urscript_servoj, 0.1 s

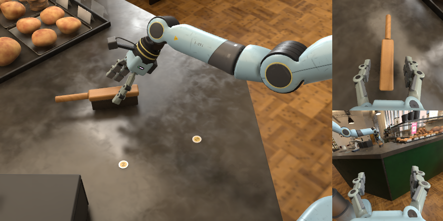R joints 17 35 50 -59 92 -100, 474 -356 75, 34 94 -7, 93 -35 -13, 104. L joints 47 15 43 -18 -64 -130, 676 513 56, 36 50 -79, 82 -58 0, 82. Torso joints 623. Camera -24 981 826, 50 -48 -72, -70 -72 -1
servoj([0.2907, 0.6170, 0.8700, -1.0354, 1.5993, -1.7389]) # right
rq_move(0) # right
servoj([0.8172, 0.2659, 0.7570, -0.3124, -1.1204, -2.2684]) # left
rq_move(54) # left
set_torso([0.623])

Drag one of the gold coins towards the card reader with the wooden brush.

servoj([0.8291, 0.2620, 0.6709, -0.3292, -1.0456, -2.2404]) # left
rq_move(58) # left
